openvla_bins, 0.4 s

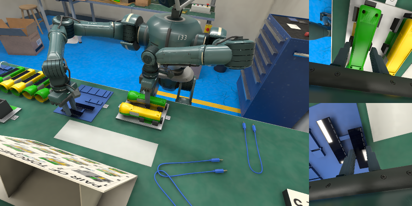R -366 31 739, -5 73 68, -32 63 -71, 25. L -24 -26 784, -5 74 67, -27 63 -72, 45. Base. Camera 571, 6 -74 -67

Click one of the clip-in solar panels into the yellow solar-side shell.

130 113 114 127 127 129 47 131 115 115 128 128 128 104 128 128 128
